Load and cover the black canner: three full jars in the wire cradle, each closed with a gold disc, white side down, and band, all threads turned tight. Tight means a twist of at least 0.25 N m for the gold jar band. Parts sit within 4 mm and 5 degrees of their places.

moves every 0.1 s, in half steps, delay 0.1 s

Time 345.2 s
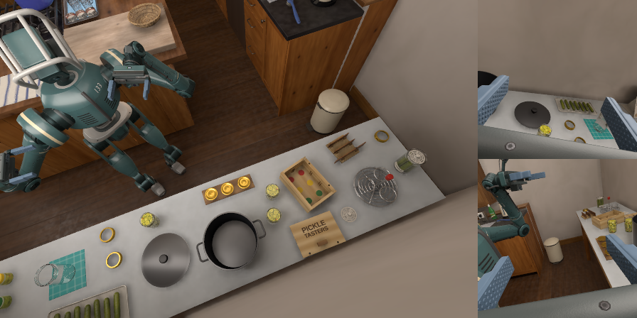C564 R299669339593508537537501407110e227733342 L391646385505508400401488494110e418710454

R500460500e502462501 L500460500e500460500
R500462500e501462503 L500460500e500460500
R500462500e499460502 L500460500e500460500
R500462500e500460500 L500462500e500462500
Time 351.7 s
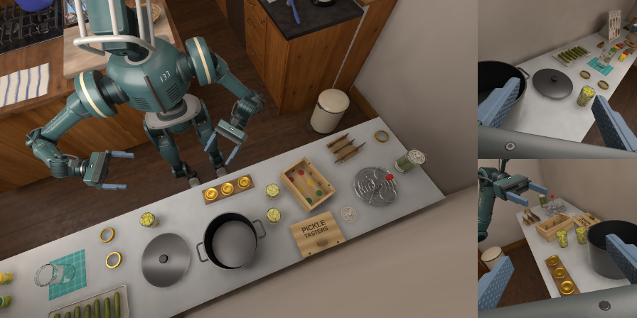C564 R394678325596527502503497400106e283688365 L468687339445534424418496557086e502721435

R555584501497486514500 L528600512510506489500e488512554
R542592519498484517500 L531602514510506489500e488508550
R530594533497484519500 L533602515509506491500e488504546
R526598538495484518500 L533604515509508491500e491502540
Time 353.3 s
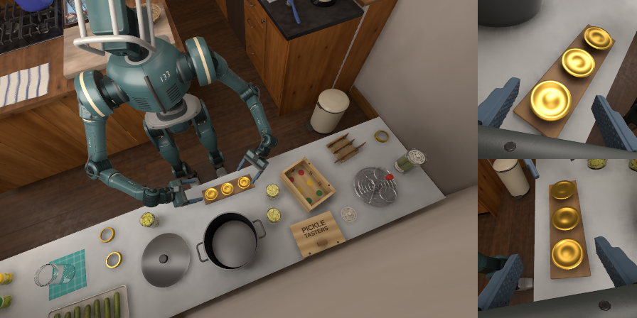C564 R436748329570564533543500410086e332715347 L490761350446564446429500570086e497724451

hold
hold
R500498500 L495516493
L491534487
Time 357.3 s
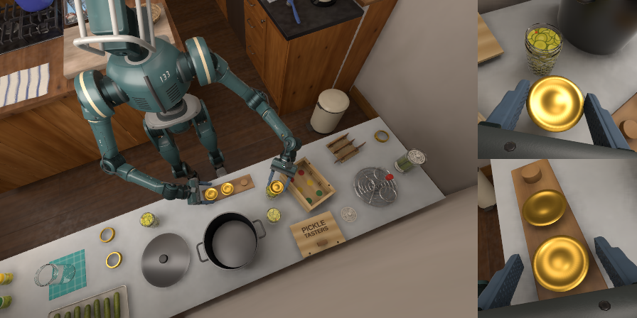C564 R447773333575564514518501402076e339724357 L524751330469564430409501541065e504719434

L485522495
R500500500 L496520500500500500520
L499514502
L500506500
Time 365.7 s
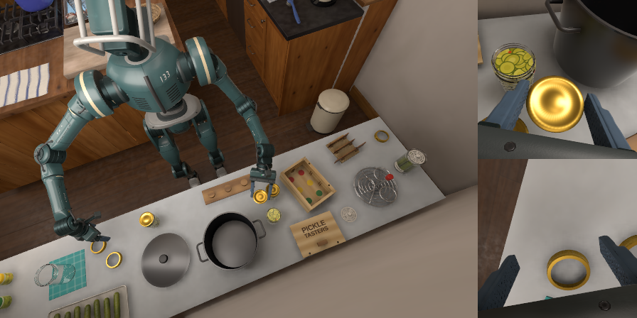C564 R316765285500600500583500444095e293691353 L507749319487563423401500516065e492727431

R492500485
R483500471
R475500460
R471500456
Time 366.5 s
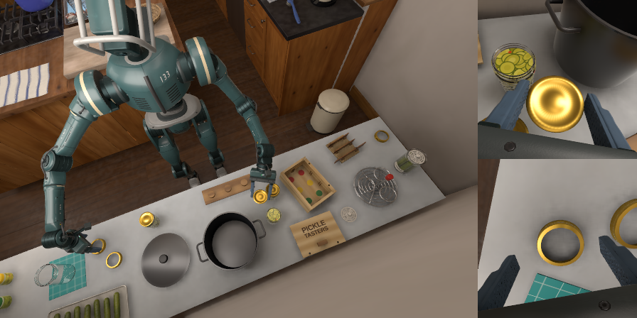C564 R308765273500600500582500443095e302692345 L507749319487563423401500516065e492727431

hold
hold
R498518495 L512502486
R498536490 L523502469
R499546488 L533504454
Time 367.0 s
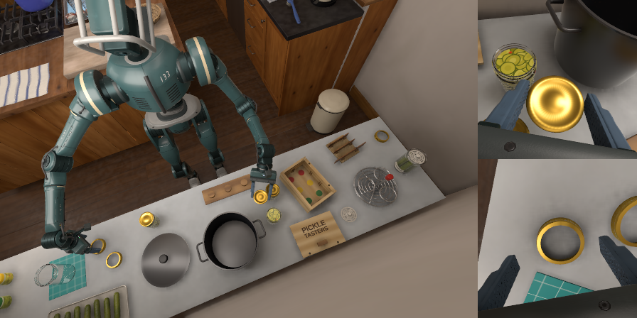C564 R308769272500600500582500443095e305694344 L510749315487563423401500517065e493726428

R497544492 L541504447501500498500
R499538497 L544504444
R501528498499500502465 L543504446
R500516500 L533512458
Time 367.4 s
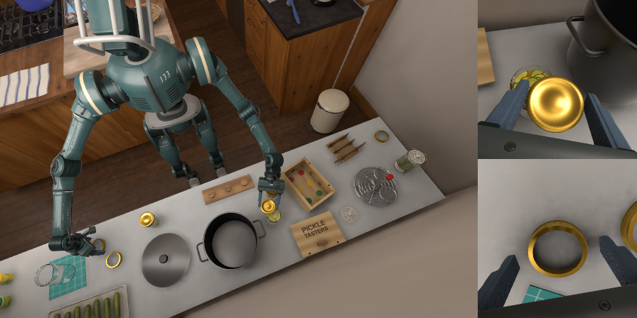C564 R308777271500600500582500443095e312696341 L518750305487563424401500517065e496720414

R500508500 L523520473
L512522486
L505520496500500500519
L500514500
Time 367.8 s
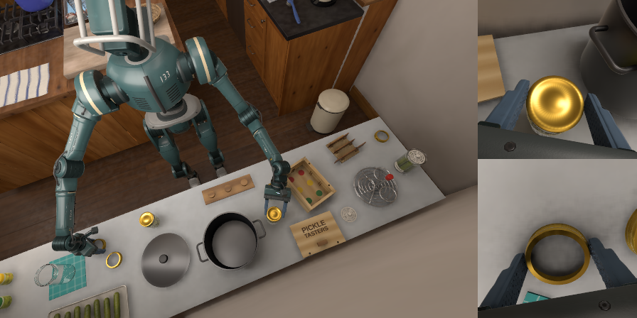C564 R308779271500600500582500443073e312697340 L522754300487563424401500517065e496718409

hold
hold
hold
hold
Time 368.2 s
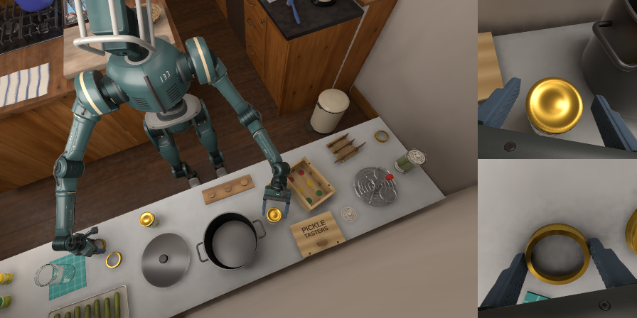C564 R308779271500600500582500443073e312697340 L522755300487563424401500517084e496718409

hold
R500480500 L501478507e499504506
R500458500 L506454514500498500480
R502438501 L522434523502490501500
R508424502 L540430532504480502500
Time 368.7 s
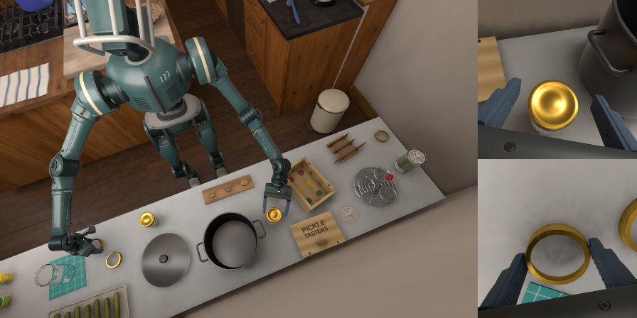C564 R308770271499600500582500443073e306694343 L524746303490564424401500513074e498718412

R514414503 L561452543504472502500
R522410505e469476511 L579478552504466502500e514502534
R540418509 L588490556504464502500e511502531
R557430516 L593496559505464503500e514498530
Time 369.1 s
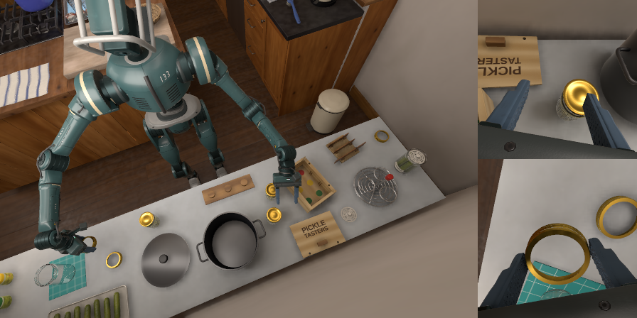C564 R314751272499600499582500443073e299688345 L540739314507566425401498489064e502718420

R575444520 L593498559505464503500
R583458522501500498500 L591496560506462501500
R587464524 L590496562506462501500
R587464524 L590496562504464502500
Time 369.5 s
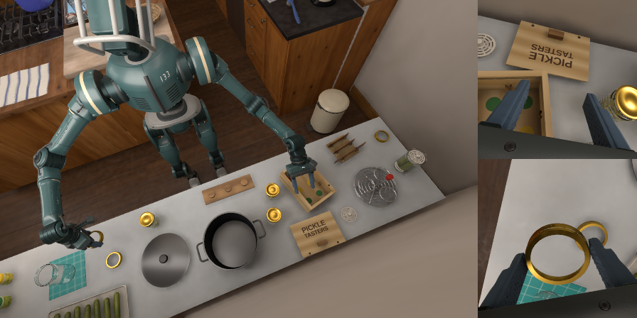C564 R331741277500600500582500443073e299687345 L561738327527569433408498461064e506716425

R583464522 L591496560504464502500e513492509
R578466519 L590496562506464501500e513490502
R561476518 L590496562506462501500e519482503
R541482512500506500500 L590496562505462503500e531468514
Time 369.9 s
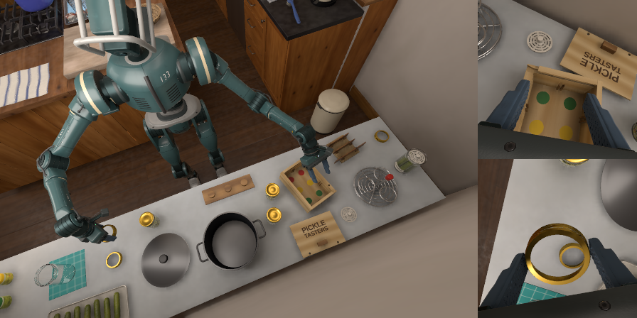C564 R348733282500600500582500443073e303688342 L581737341543572445422498437064e509713427

R521492506500542500500 L585496562505466503500e543456522
R508498502501582498500 L578496558504468502500e543452522
R500502500500600500500 L564498546504474502500e529462510
R498500499500602500500 L544498532502482501500e517474502
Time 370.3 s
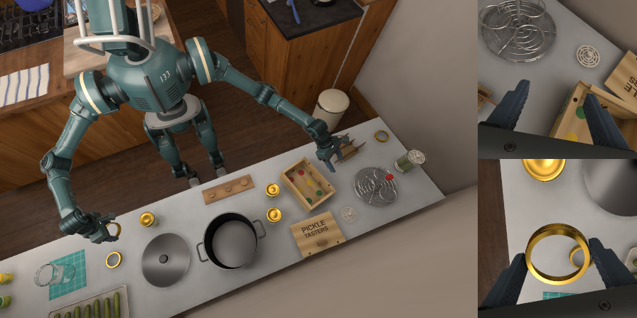C564 R350732283500600500544500410073e305690341 L598737354553574459439499420064e517704430

R500500500500602500500 L521498515503490499500e510486503
R500500500500602500500
R500502500499602502500 L500500500500500500500
R500500500499602502500
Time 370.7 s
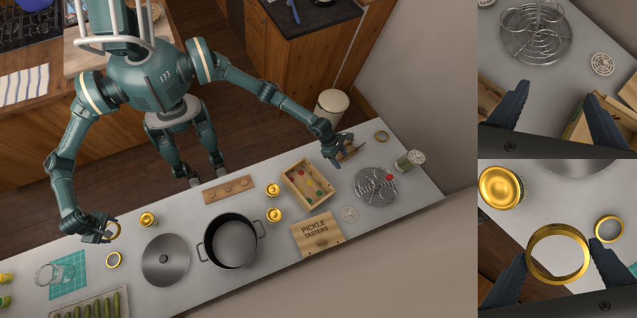C564 R350732282500600500468500405073e307692342 L600736356555574462443500418064e519702431

R500500500500602500500e502502501
R500500500500604500500
R500500500499602502500
R500500500499602502500e498498499
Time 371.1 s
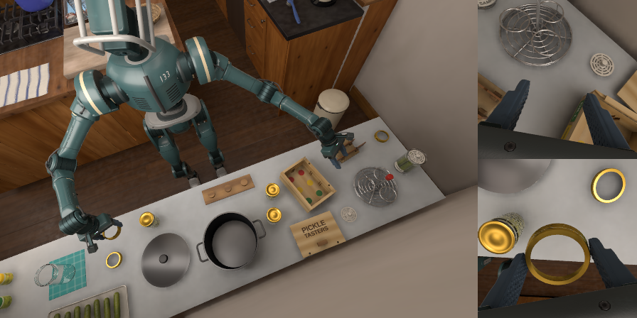C564 R350733283500600500410500456073e308694342 L600736356555574462443500418064e519702431

R500500500500604500500
R498500499500602500500
R500500500500602500500e500498500
R500500500499602502500
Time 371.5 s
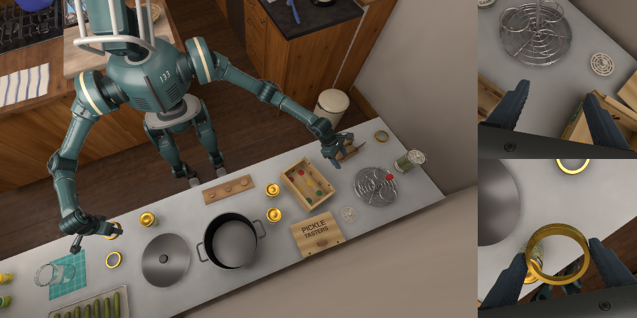C564 R350732282500600500409500541073e307694342 L601736356555574462443500418064e519702431

R500500500499602502500e498496499
R500500500500604500500
R500498500500602500500e502504501
R500500500500602500500e496494498
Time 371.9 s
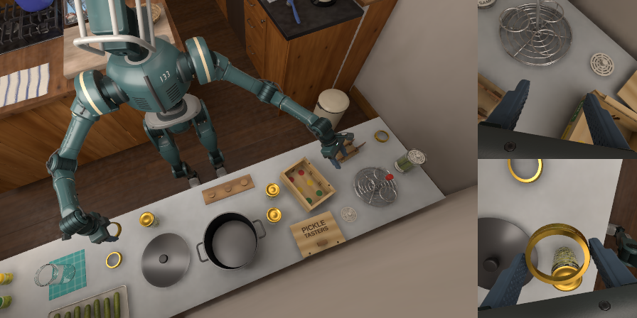C564 R350732282500600500456500590073e308694342 L600736356555574462443500418064e519702431

R500500500500602500500
R500500500500604500500
R502502501500604500500
R500500500500594500500
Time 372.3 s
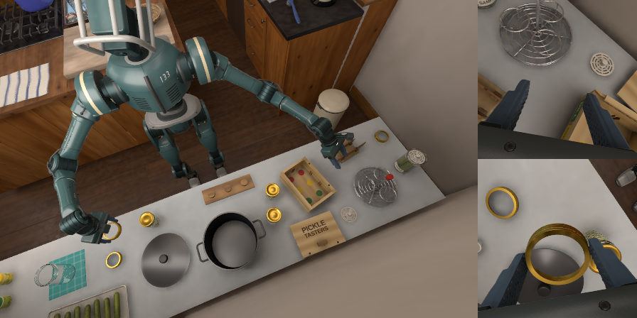C564 R350732282500600500532500595073e308695342 L600736356555574462443500418064e519702431

R500500500502558501500
hold
R500500500500504500500
R500500500
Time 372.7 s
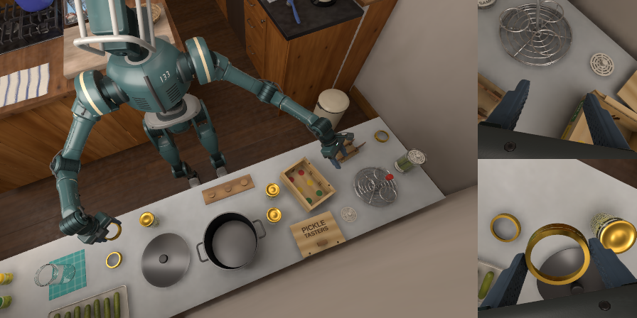C564 R350733282500600501556500583073e309696342 L601736356555574462443500418064e519702431

hold
hold
B503503500
B509509500
B516516500
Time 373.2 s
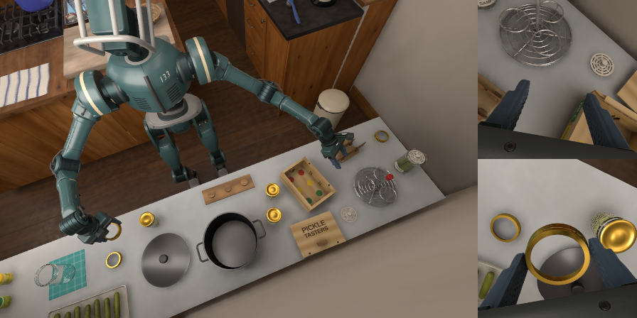C564 R351732282500600500556500583073e311696341 L601736355555574462443500418064e521702430

R504500500499500502500 B522522500
R503500499 B527527499
B531530499
B533532500
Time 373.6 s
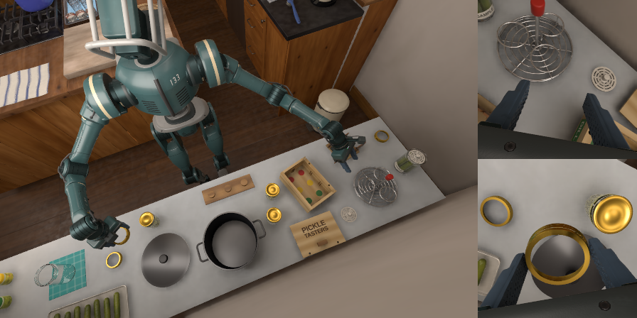C564 R364732276500600500556500583073e326696335 L615736349555574462443500418064e535702423

B534534500
B533533499
B531531499
B528528500
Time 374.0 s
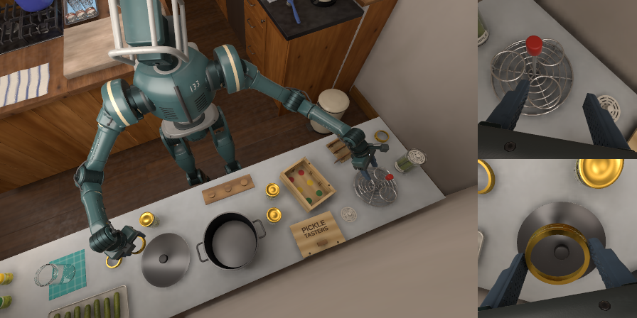C564 R383732267499600500556500583073e344696326 L634737340555574462443500418064e554702414

B524524500
B519519500
B513513500
B507506500
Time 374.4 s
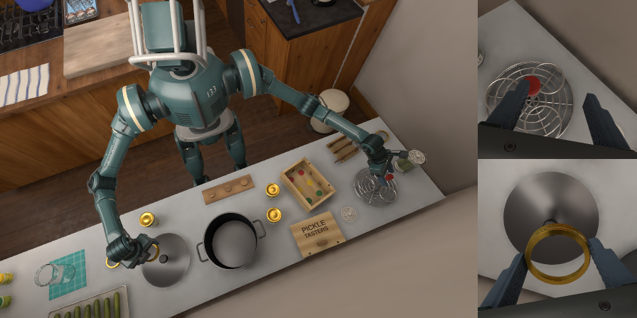C564 R397732261499600500556500583073e356696321 L647737333555575462443500418064e566702409

hold
hold
hold
hold
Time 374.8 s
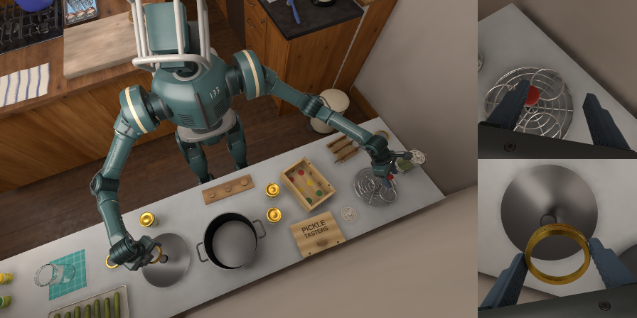C564 R397732260500600500556500583073e356696320 L647736333555574462443500418064e566702408

hold
hold
L498500504
L494504521
